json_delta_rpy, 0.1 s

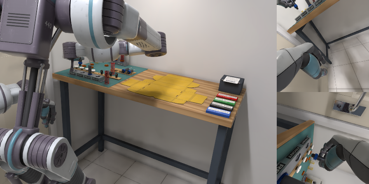R 641 147 962, 91 -26 -34, 28 96 1, 14, tips 21 39 153, 34 72 155, 9 74 154. L 274 169 688, 0 0 -100, -100 0 0, 20, tips 22 -38 153, 30 -78 154, 6 -78 154. Base. Camera -753 -479 1333, 92 16 -36, 19 -98 6

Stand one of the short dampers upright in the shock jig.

{"right": {"position": {"x": -5.1, "y": 6.0, "z": -6.0}, "rotation": {"roll": -0.8, "pitch": -2.8, "yaw": -0.2}, "grip": 0.00}}
